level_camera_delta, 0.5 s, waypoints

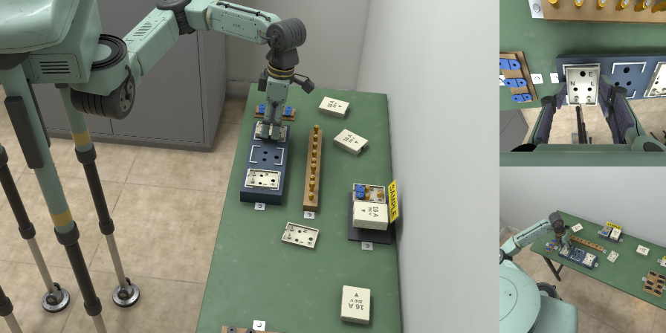R 60 928 1107, -11 99 -10, -13 -12 -98, 53. Base. Camera 993, 0 70 72, 100 -1 0

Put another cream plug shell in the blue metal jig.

R501503502499499490495 B500500500
